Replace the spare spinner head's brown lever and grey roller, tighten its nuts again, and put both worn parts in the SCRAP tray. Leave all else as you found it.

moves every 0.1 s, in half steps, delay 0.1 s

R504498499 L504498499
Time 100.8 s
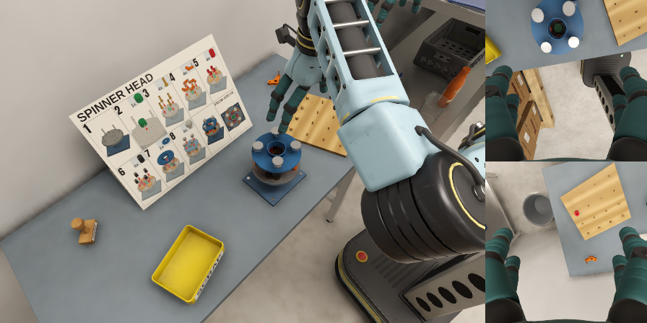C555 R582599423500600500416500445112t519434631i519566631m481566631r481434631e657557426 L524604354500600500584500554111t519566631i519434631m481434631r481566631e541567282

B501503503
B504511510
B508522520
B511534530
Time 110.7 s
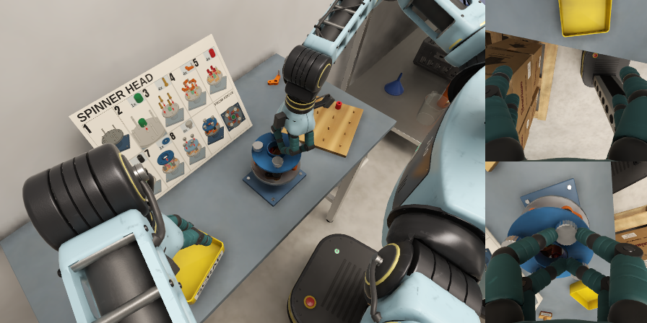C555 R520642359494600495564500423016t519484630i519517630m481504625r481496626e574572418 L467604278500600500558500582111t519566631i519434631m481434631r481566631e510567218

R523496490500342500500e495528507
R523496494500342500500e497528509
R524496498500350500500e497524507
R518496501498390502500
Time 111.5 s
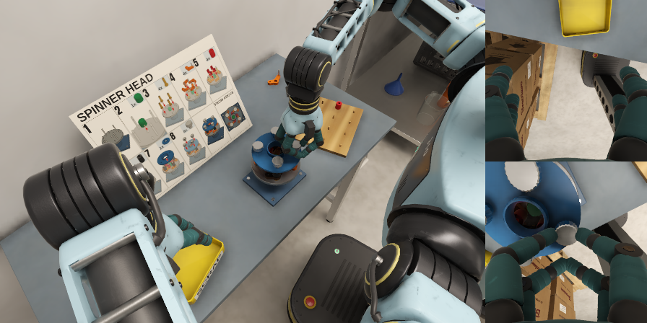C555 R525642357503600492597499524016t519484630i519517630m481504625r481496626e574578419 L467604278500600500558500582111t519566631i519434631m481434631r481566631e510567218

hold
hold
R502498502500502502500t500533480i500453462m500466470r500534470
R500496502500512502500t500513495i500480491m500486492r500514492
R495496505500552502500t500499500i500501500m500501500r500499500
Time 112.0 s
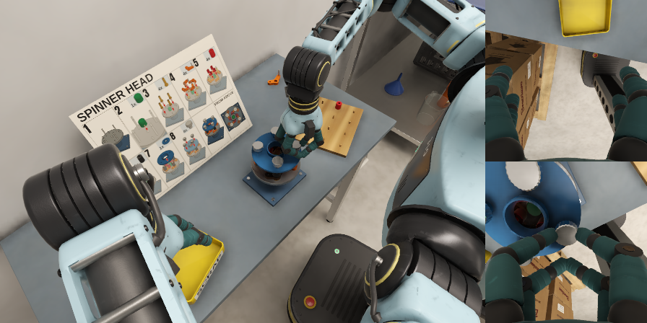C555 R525642357503600492597499523017t519484630i519517631m481505626r481495626e574578419 L467604278500600500558500582111t519566631i519434631m481434631r481566631e510567218

R490494510500600500500t500497500i500503500m500503500r500497500e508480501
R488494514500640500500t500496500i500503500m500503500r500497500e512472500
R489494516500660500500e512468498
R492496514500666500500t500499500e509466494
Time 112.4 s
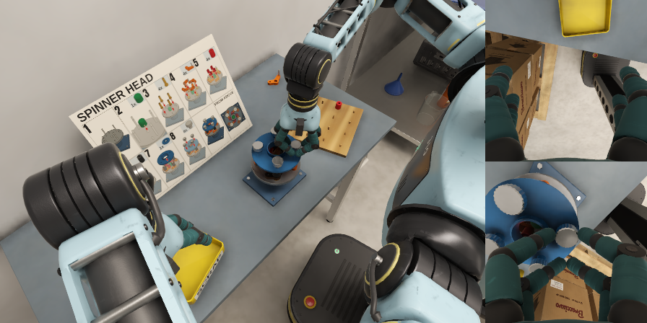C555 R523641359498600492597500474024t519480630i519520631m481508626r481492626e575576419 L467604278500600500558500582111t519566631i519434631m481434631r481566631e510567218

R494496511500666500500i500501500m500508502r500492502e507466491
R494498511500666500500t500499501i500501500m500511504r500489504e502464486
R496498513500666500500t500498501i500501500m500511504r500488504e499464482
R500498514500666500500i500501500m500508503e499464480
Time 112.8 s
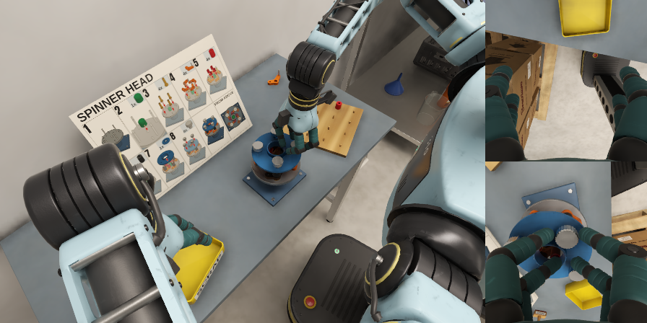C555 R521641361492600497531500405027t519479631i519522631m481517629r481483629e576570418 L467604278500600500558500582111t519566631i519434631m481434631r481566631e510567218

R505500515500668500500m500505502r500495502e498464478
R507500515500668500500r500497501e496464476
R508498513500668500500m500502501e496466474
R512498510500666500500e496466474
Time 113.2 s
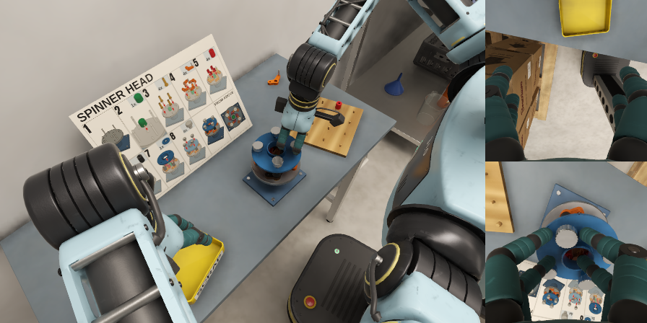C555 R522641363493600505445500417028t519478631i519522631m481521631r481479631e576564414 L467604278500600500558500582111t519566631i519434631m481434631r481566631e510567218

R514498508500666500500m500501500r500499500e496468474
R515498505500666500500m500501500e495468472
R517500503500668500500e497468472
R516500501500668500500e497470472
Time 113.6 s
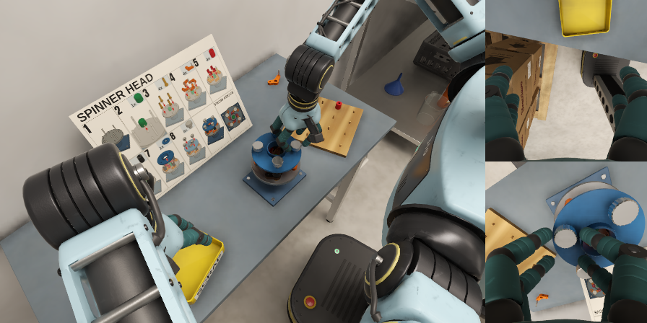C555 R524641364500600508400500491028t519478631i519522631m481522631r481478631e575559410 L467604278500600500558500582111t519566631i519434631m481434631r481566631e510567218

R516500497500668500500e499470472
R515498495500666500500e501470471
R515498491500666500500e503468471
R517500491502666500500e505468473
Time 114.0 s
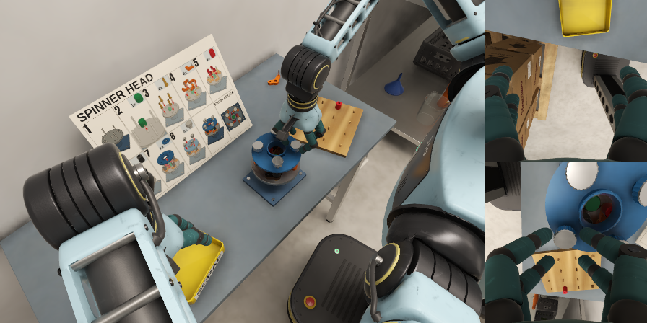C555 R526641364506600505431500572028t519478631i519522631m481522631r481478631e575554406 L467604278500600500558500582111t519566631i519434631m481434631r481566631e510567218

R518502489500668500500e509466470
R516504485500668500500e511464468
R511502482500658500500e510464464
R507502484500616500500
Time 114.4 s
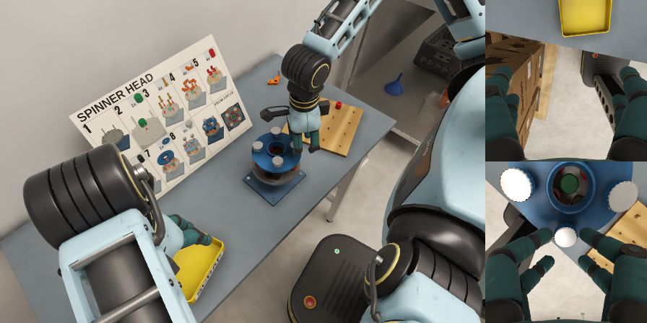C555 R528642361508600499512500599028t519478631i519522631m481522631r481478631e577548401 L467604278500600500558500582111t519566631i519434631m481434631r481566631e510567218

R505500491500568500500
hold
hold
hold
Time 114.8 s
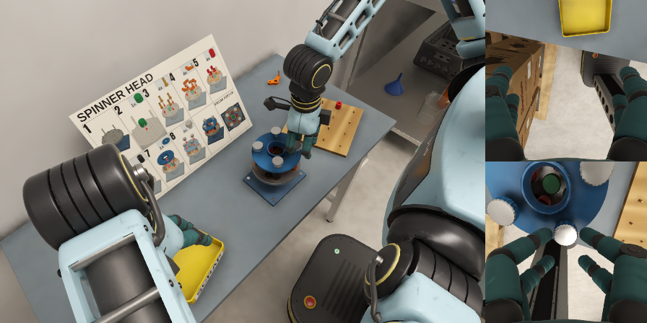C555 R528642360508600497541500591028t519478631i519522631m481522631r481478631e578546399 L467604278500600500558500582111t519566631i519434631m481434631r481566631e510567218

hold
Rt500505500i500495500m500495500r500505500
R502500500500498500500
R502500500500496500500t500505500m500495500
R502500502500488500500t500499500i500496500m500495500r500504500
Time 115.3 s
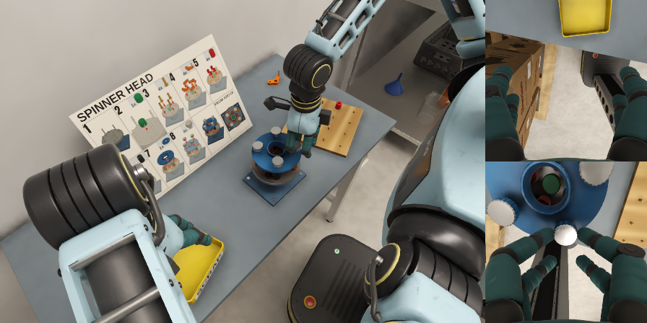C555 R528642360508600497540500591022t519481631i519519631m481518631r481482631e577546399 L467604278500600500558500582111t519566631i519434631m481434631r481566631e510567218

R505498507500448500500t500517492i500474488m500475488r500525488
R505500515500400502500t500533480i500454466m500456466r500544467e497524527
R504500522500362502500t500541470i500448448m500452450r500548451e494532536
R498498525500342502500t500537474i500450452m500463462r500537463e494536538
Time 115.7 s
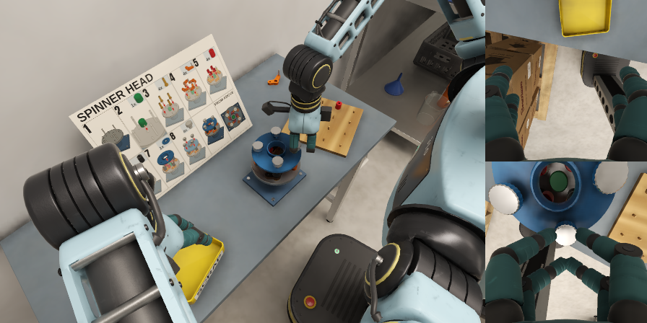C555 R528642362508600500501500600017t519484630i519517630m481504626r481495626e577549402 L467604278500600500558500582111t519566631i519434631m481434631r481566631e510567218

R494498525500336500500t500537475i500450453m500463464r500537464e494538538
R488498522500334500500e494538534
R483498519500334500500m500463463e495536531
R480498516500334500500e495536529
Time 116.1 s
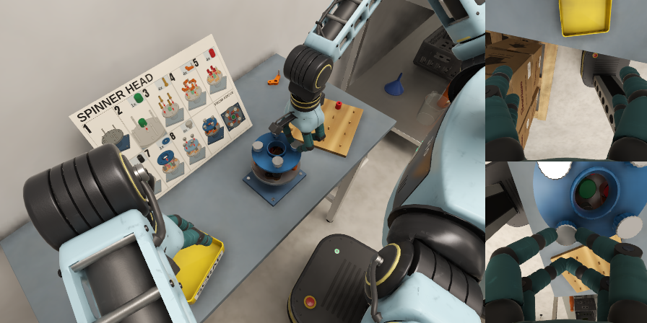C555 R527642365505600506424500564016t519484629i519516630m481504626r481495626e576555407 L467604278500600500558500582111t519566631i519434631m481434631r481566631e510567218

R477498510500334500500e495536527
R477498506500334500500e496534525
R476498500500334500500e496534523
R477498494500334500500e496534521
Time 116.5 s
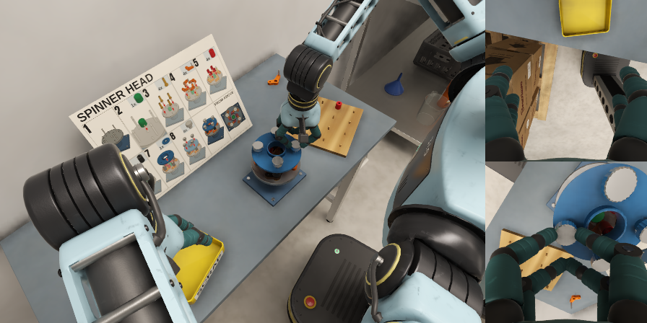C555 R524642366500600508400500492016t519484629i519516630m481504626r481495626e576559411 L467604278500600500558500582111t519566631i519434631m481434631r481566631e510567218

R480498489500334500500e496534521
R483498485498334500500e495534519
R487498482498334500500e497534519
R492498479500334502500e497534517
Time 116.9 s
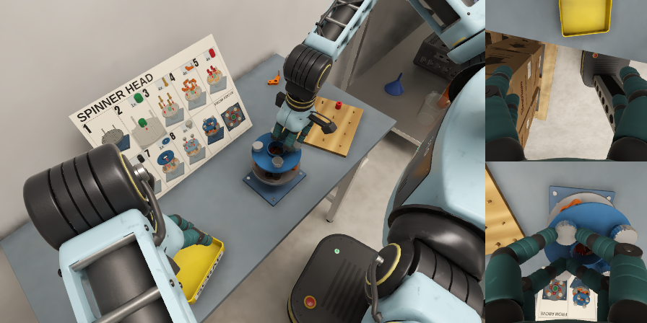C555 R520642364493600504453500412016t519484629i519517631m481504626r481495626e575565415 L467604278500600500558500582111t519566631i519434631m481434631r481566631e510567218

R496498476500334502500e495536515
R502498477500334502500e494536513
R508498478500334500500t499536476m500463464r500537465e494534511
R513498480500334500500e496534513
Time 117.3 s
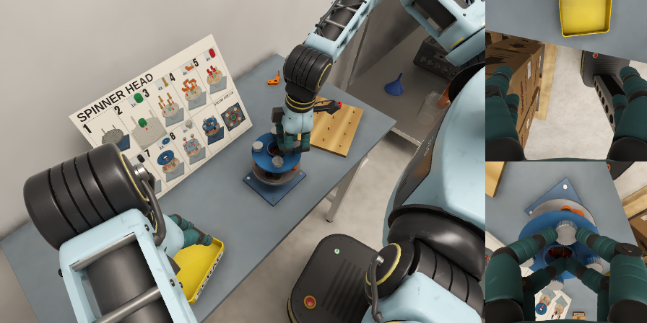C555 R520642360493600497539500408016t519484629i519517631m481504626r481495626e575571417 L467604278500600500558500582111t519566631i519434631m481434631r481566631e510567218

R517498483500334500500e496532511
R520498486500332500500t500536477e493532507
R523498492500332500500e495528507
R524498496500340500500e497528509
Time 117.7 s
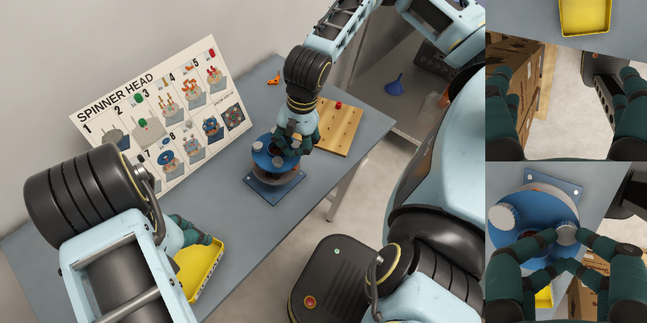C555 R523642358498600493596500472016t519484629i519517631m481504626r481495626e574576418 L467604278500600500558500582111t519566631i519434631m481434631r481566631e510567218

R518496499498382500500i500450454m500464465r500536466e496518503
hold
hold
R502498500500490502500
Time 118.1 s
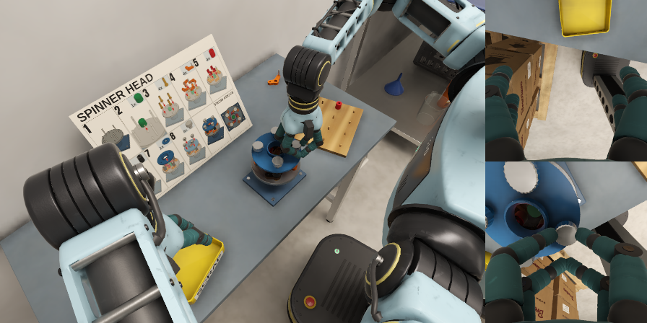C555 R525642357503600492598499521016t519484629i519517631m481504626r481495626e574578419 L467604278500600500558500582111t519566631i519434631m481434631r481566631e510567218

R502498500t499535478m500464466
hold
hold
R502498500500502500500t500528485i501458469m500470476r500529477
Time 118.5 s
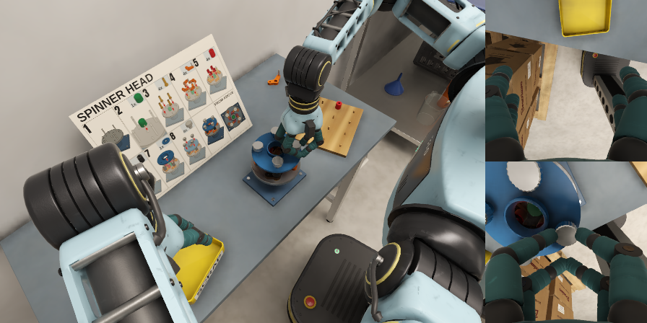C555 R525642358502600492597500524016t518484629i519517631m481504626r481495626e574578419 L467604278500600500558500582111t519566631i519434631m481434631r481566631e510567218

R500498500500512500500t501510496i500483493m500489494r500511494
R494496503500552500500t501499500i500501500m500501500r500499500
R489494508500600502500t500497500i500503500m500503500r500497500e511484504
R488494512500638502500t500496500i500503500m500503500r500497500e514472502
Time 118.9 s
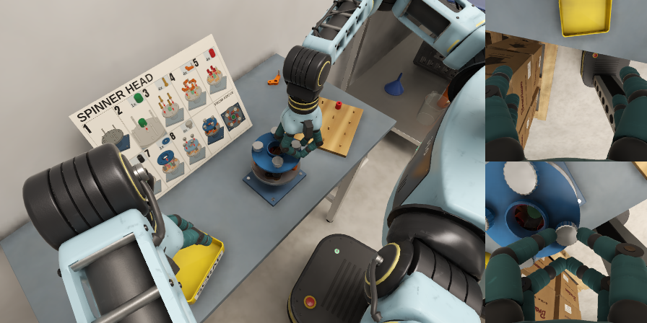C555 R524642358501600492600499504021t518482630i519520631m481507627r481493627e574577419 L467604278500600500558500582111t519566631i519434631m481434631r481566631e510567218

R489494516500658500500e514468500
R490496514498664500500t500499500e511468496
R492496514498666500500i500501500m500508502r500493502e507468491
R496498513500666500500t500499501i500501500m500510503r500490503e504466487
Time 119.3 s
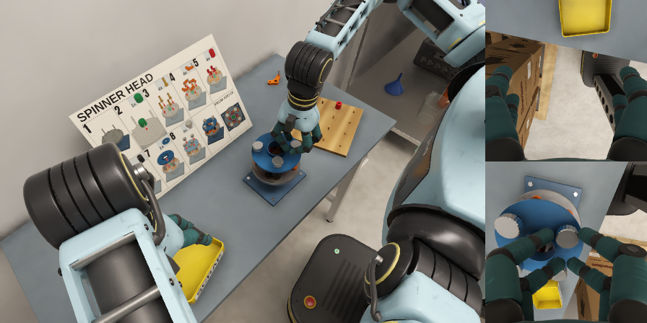C555 R522641360494600494569500427025t518480630i519521631m481509627r481491627e576572419 L467604278500600500558500582111t519566631i519434631m481434631r481566631e510567218

R498498513500666500500i500501500m500511504r500489504e501464484
R500500514500668500500t500498501i500501500m500509503r500491503e499464480
R502500514500668500500e496464478
R506500513500668500500e496464476
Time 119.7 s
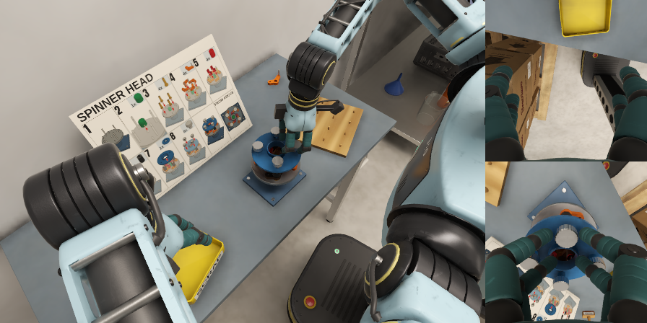C555 R521641362492600500497500400028t518478631i519522631m481520630r481480630e576568417 L467604278500600500558500582111t519566631i519434631m481434631r481566631e510567218

R508498513500666500500e496466476
R512498510500666500500m500501500r500498500e496466474
R514498510500666500500e496468474
R515498505500668500500e495468472
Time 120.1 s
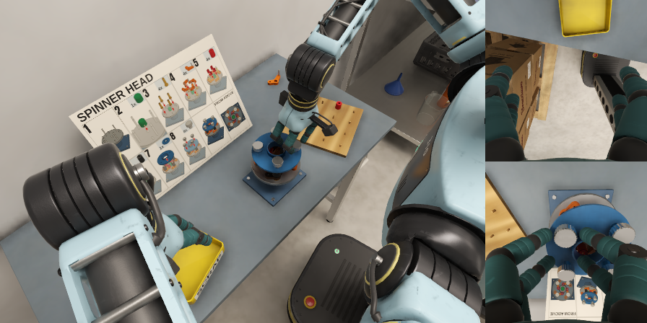C555 R522641364496600507414500448028t518478631i519522631m481522631r481478631e575561412 L467604278500600500558500582111t519566631i519434631m481434631r481566631e510567218

R517500503500668500500m500501500e497468472
R516500499500668500500e497470472
R516498497500666500500e499470472
R515498495500666500500e501470471
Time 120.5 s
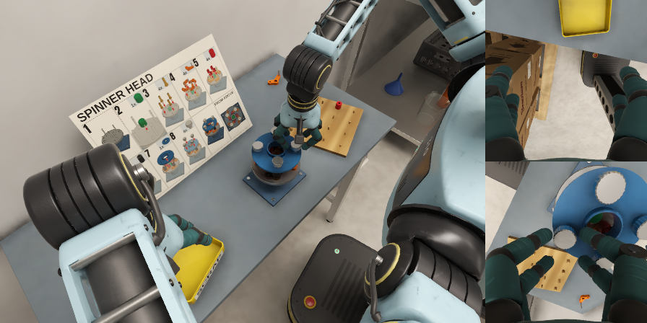C555 R525641364503600507406500535028t518478631i519522631m481522631r481477631e575556408 L467604278500600500558500582111t519566631i519434631m481434631r481566631e510567218

R515498491500666500500e503468471
R517500491502668500500e507468472
R518502489500668500500e509466470
R516504485500668500500e511464468
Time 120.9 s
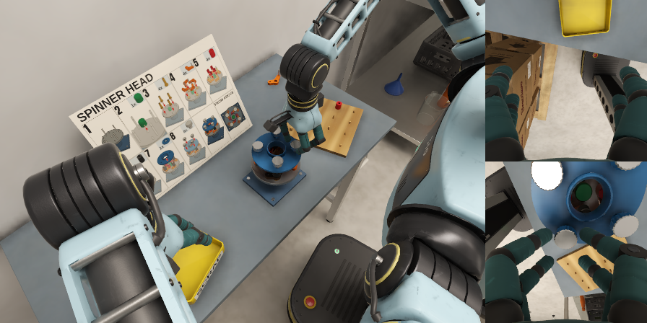C555 R527641363508600503469500595028t518478631i519522631m481523631r481477631e576551403 L467604278500600500558500582111t519566631i519434631m481434631r481566631e510567218

R513504482500658500500e510464464
R508502486500616500500
R505500491500568500500
hold
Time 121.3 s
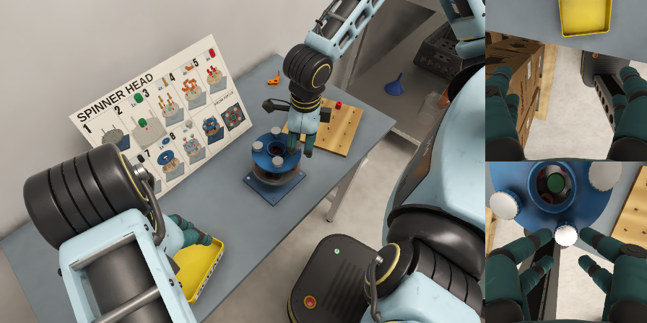C555 R528642360508600497537500593028t518478631i519522631m481523631r481477631e578546399 L467604278500600500558500582111t519566631i519434631m481434631r481566631e510567218

hold
hold
hold
Rt500504500i500495500m500496500r500504500
R502500500500498500500
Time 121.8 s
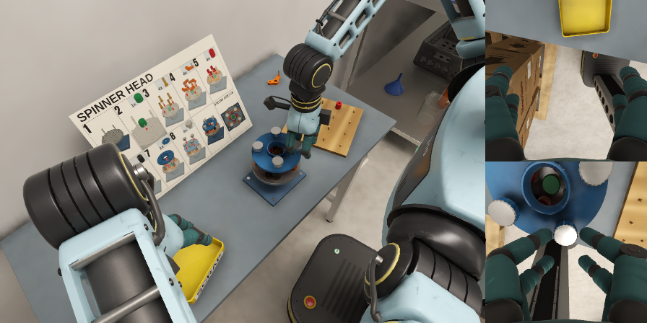C555 R528642360508600497541500591027t518478631i519522631m481522631r481477631e578546399 L467604278500600500558500582111t519566631i519434631m481434631r481566631e510567218

R502500502500496500500t500504500m500496500
R502500502500488500500t500504500i500496500m500496500r500504500
R506500509500448500500t500499500i500501500m500496500
R505500515500400500500r500504501e495524527
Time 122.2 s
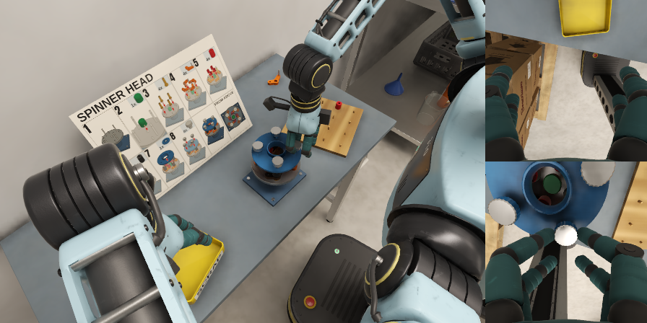C555 R528642360508600497538500593021t518481631i519519631m481518631r481482631e577546399 L467604278500600500558500582111t519566631i519434631m481434631r481566631e510567218

R504500522500362500500t500509497i500485495m500488496r500512496e494532536
R500500524500342502500t500528486i500460476m500465478r500535478e494534536
R496498525500336502500t500540473i500448452m500452454r500548454e496536537
R492498522500334500500t500541469i500448447m500459456r500541456e496536533
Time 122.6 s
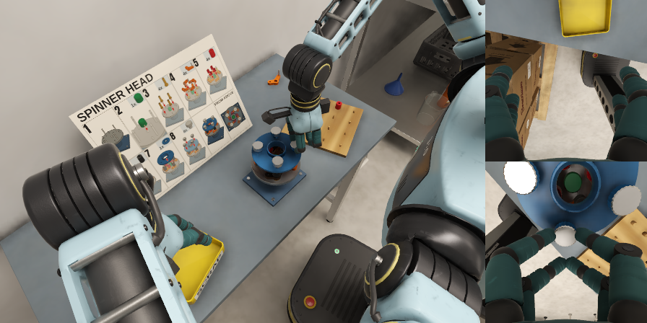C555 R528642364507600503459500591017t518483630i519516630m481505626r481495626e577552405 L467604278500600500558500582111t519566631i519434631m481434631r481566631e510567218

R487498520500334500500t500539473i500450452m500462462r500538463e495538531
R483498517500334500500t500538474i500450453m500463464r500537464e495536529
R480498514500334500500t500537475r500536465e495536527
R477498508500334500500i500450454m500464465e494534525
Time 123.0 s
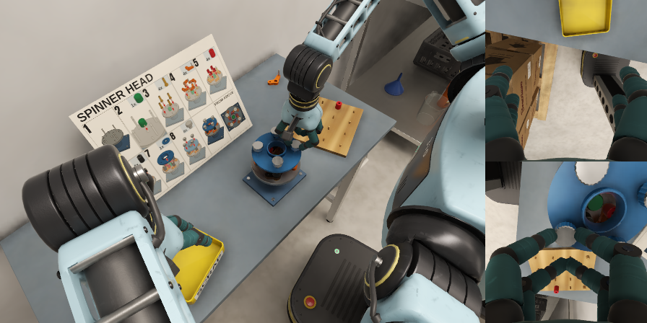C555 R525642366502600508403500525016t518483630i519516630m481504626r481495626e576557410 L467604278500600500558500582111t519566631i519434631m481434631r481566631e510567218

R478498502500334502500r500536466e496534523
R477498498500334502500e496534521
R478498492500334502500e496534521
R482498489500334500500e495536519
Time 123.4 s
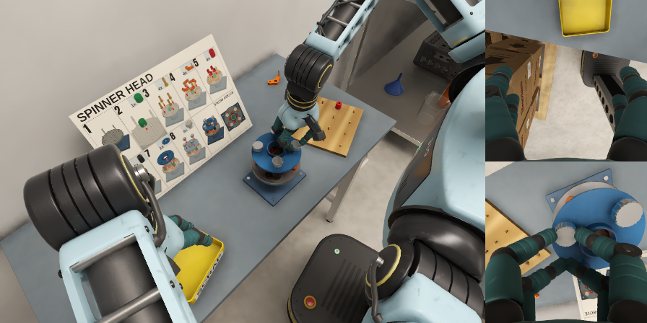C555 R522642365496600507413500450016t518484630i519516630m481504626r481495626e576561412 L467604278500600500558500582111t519566631i519434631m481434631r481566631e510567218

R485498484500334500500e495536519
R489498482500334500500e495536517
R494498479500334502500t500536476i500450455m500464466e495534515
R500498478500334502500e494534513
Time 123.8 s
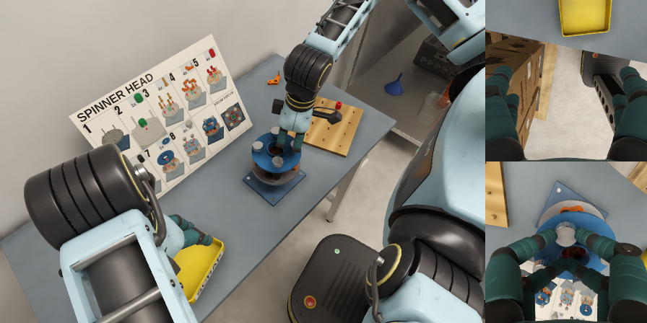C555 R520642362493600500495500400016t518484630i519516631m481504626r481495626e575568416 L467604278500600500558500582111t519566631i519434631m481434631r481566631e510567218

R504498479500334502500e494534511
R511498480500332502500e496532511
R515498483500332502500e495532509
R518498487500332502500e498530511
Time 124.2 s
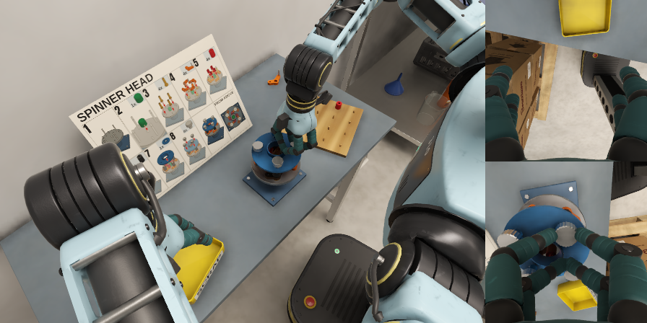C555 R521642359495600494575500434016t518484630i519516631m481504626r481495626e574573418 L467604278500600500558500582111t519566631i519434631m481434631r481566631e510567218

R521498490500334500500e495530507
R521498494500342500500e495526505
R518496497498382500500
hold
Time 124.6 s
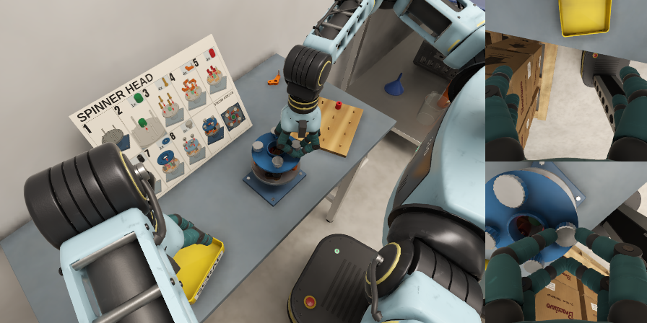C555 R525642358502600492599499511016t518484630i519516631m481504626r481495626e574578419 L467604278500600500558500582111t519566631i519434631m481434631r481566631e510567218

hold
R504498497500490502500
R502498498
hold
